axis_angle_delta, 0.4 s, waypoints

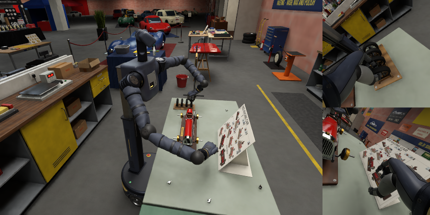R 618 -230 89, 15 50 -85, 27 81 53, 35, tips 15 13 124, 14 81 126, 6 43 74, -10 40 66, -22 39 59. L 317 427 79, -2 10 -99, 97 24 0, 3, tips 15 -33 124, 16 -57 126, 6 -44 75, -10 -40 66, -22 -39 59. Base. Camera 700 -1112 892, -37 79 -49, 91 41 -3

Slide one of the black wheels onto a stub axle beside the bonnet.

right thumb: 0.0 0.0 0.0; index: 0.0 0.0 0.0; middle: 0.0 0.0 0.0; ring: 0.0 0.0 -0.1; little: 0.1 0.0 -0.1
left position: 0.0 0.0 0.6; gripper: 0.1; thumb: 0.0 -0.7 -0.2; index: 0.1 0.9 -0.3; middle: 0.0 0.0 -0.2; ring: 0.0 0.0 -0.2; little: 0.0 -0.1 0.0
base: 0.0 0.0 0.0
